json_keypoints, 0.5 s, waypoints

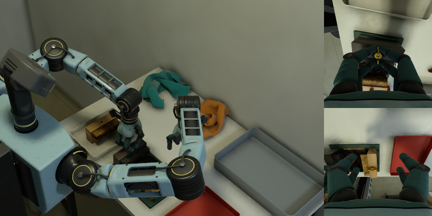R 452 -285 169, 0 0 -100, -13 -99 0, 91, tips 19 -54 131, 19 54 131, -19 54 131, -19 -54 131. L 402 -77 97, -1 0 -100, 100 1 -1, 3, tips 19 9 130, 19 -10 129, -19 -9 129, -19 10 129. Base. Camera -506 -957 1497, 56 45 -69, 65 -76 2
{"right": {"points": [452.4, -285.3, 289.3, 459.3, -229.9, 169.4, 444.9, -340.3, 169.2], "thumb": [18.6, -53.7, 131.0], "index": [18.6, 53.8, 131.0], "middle": [-18.6, 53.9, 131.0], "ring": [-18.6, -53.8, 131.0]}, "left": {"points": [403.1, -77.2, 216.6, 413.8, -76.6, 96.5, 390.9, -76.9, 96.7], "thumb": [18.6, 9.3, 130.4], "index": [18.6, -9.8, 129.4], "middle": [-18.6, -9.4, 129.1], "ring": [-18.6, 9.8, 129.1]}, "base": [0.0, 0.0, 0.000]}

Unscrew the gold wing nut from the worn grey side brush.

{"right": {"points": [452.1, -285.3, 289.5, 459.0, -229.7, 169.6, 444.6, -340.3, 169.4], "thumb": [18.6, -53.4, 131.0], "index": [18.6, 53.6, 131.3], "middle": [-18.6, 53.6, 131.3], "ring": [-18.6, -53.6, 131.3]}, "left": {"points": [401.9, -77.2, 235.4, 411.6, -80.7, 115.4, 391.7, -72.5, 115.5], "thumb": [18.6, 10.0, 129.3], "index": [18.6, -9.1, 129.2], "middle": [-18.6, -8.6, 128.9], "ring": [-18.6, 8.4, 129.0]}}
